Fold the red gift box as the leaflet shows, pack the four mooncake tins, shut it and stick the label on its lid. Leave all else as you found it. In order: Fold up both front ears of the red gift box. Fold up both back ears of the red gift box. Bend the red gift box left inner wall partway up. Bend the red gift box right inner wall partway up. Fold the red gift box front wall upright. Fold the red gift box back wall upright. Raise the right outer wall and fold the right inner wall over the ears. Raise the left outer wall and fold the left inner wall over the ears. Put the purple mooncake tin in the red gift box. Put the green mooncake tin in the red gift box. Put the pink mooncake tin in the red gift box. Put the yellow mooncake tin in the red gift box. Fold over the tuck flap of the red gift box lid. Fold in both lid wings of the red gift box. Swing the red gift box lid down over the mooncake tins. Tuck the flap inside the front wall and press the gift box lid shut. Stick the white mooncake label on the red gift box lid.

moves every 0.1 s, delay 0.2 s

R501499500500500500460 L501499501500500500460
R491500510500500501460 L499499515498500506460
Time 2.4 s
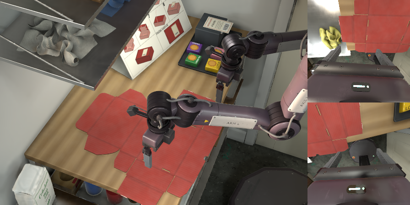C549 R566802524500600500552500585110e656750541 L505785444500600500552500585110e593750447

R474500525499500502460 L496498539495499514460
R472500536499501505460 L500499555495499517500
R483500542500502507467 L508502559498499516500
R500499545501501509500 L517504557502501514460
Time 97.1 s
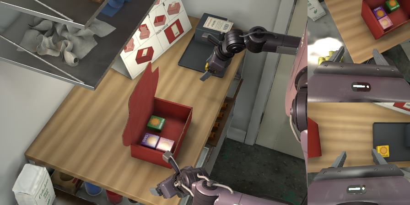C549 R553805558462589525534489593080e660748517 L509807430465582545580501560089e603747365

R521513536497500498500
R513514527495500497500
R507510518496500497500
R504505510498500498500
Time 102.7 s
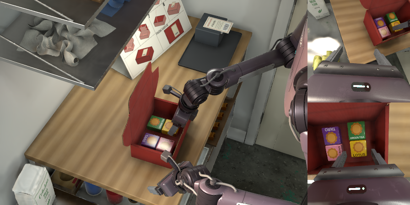C549 R520814498469594513534498594091e621754529 L507802434456575549564488576110e610749373

R511469544507495520500 L493478519521477494500
R505474553504498522500e529460559 L492480520522478493500
R500475553499502522500e533464540 L492481520524479491500
R493477541490509517500e527479519 L494481518525480490500
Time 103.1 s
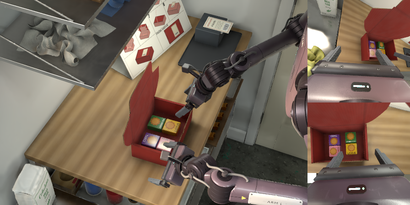C549 R526798509449584518530498595100e629744548 L504793441444565552535462585110e617751383

R486479528481515510500e517497499 L494482517525481490500
R483482518476518505500e509511486 L493483518526482490500e503499520
R482484514475519503500e501518479 L493483521527483490500e500500503
R483485512475519502500e494522475 L493481526527484491500e498501498
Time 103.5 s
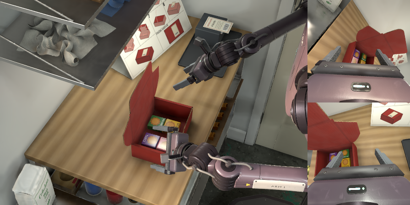C549 R521787529431571514543525587100e641737556 L500784451435552556498425567110e621751400

R483485511474518501500e488523472 L493477533527485493500e496502501
R483486511474518501500e482521472 L493475541522489497500e490504503
R482487512475518502500e477518475 L493475547516494502500e485506506
R476492509479515501500e472513481 L491480546510497505500e480507509
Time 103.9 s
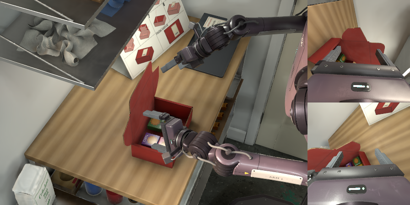C549 R513781534432573505563555555100e637746544 L496775465427537558475407529110e619752401

R470497505485511501500 L490486541505499505500e479506515
R471502501493506501500 L489494530502500503500e478506511
R476505499498502500500 L490501520e477506503
R484504498 L493503510e483504500
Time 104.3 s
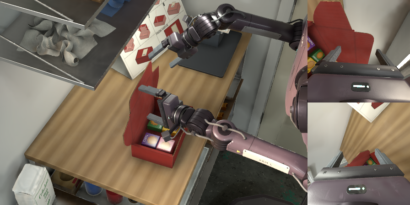C549 R504778538431572498569567526100e627750539 L492768483423526559480403516110e613754404

R492501498 L497502504
R498500499 L500500501
L501499500
R501499499
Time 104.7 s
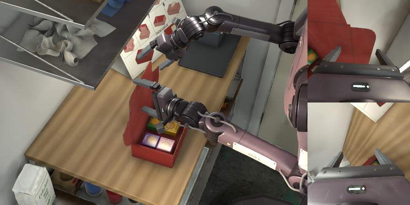C549 R495780538431572498570568523100e620750538 L488769489423525559480403515110e606755406

hold
L500499498501500501500
hold
hold
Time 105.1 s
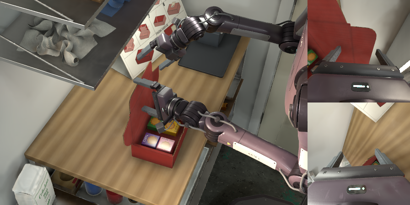C549 R495780538431572498570568523100e620750538 L488769489423524559481403515110e606755406

R501498498
hold
hold
L500503499
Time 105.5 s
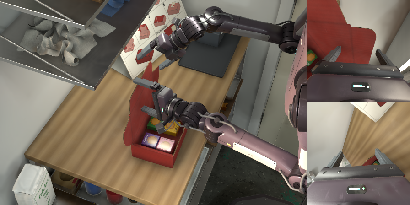C549 R495780538431572498570568523100e620750538 L488769489423524559481403514110e606755406

L499507500
L499509500
L500507499
L505505497
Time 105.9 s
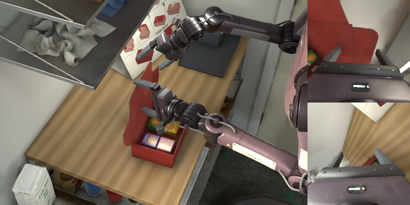C549 R495780538431572498570568523100e620750538 L488771490423524559481403514110e605756406

L511504495
L513505494499500499500
L513506494
R500500499 L513508494
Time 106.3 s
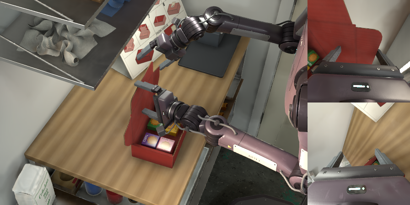C549 R495780538431572498570568523100e620750538 L490772489423522559482403513110e608755404

L513511494499500499480
L514514493
L515517492498500497460
L517522492
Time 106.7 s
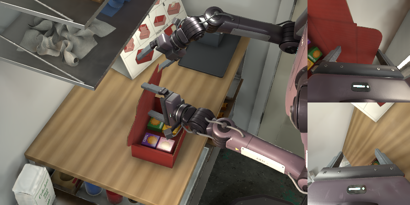C549 R495780538431572498570568523100e620750538 L496772487422521560483402512110e613754402

L517529492496500496500
L514536493
L508525495
L503524497
